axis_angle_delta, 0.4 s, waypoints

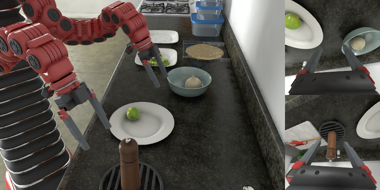R 734 95 166, 46 19 -87, -39 92 0, 80. L 567 463 120, 43 22 -88, -45 89 1, 71. Camera 1194 -88 619, -67 49 -57, 60 80 -2

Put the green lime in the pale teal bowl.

right position: 0.0 0.0 0.0; rotation: 0.66 -0.50 0.57 0.1; gripper: 8.0
left position: 1.2 -14.6 -3.1; rotation: 0.07 -0.34 -0.94 19.9
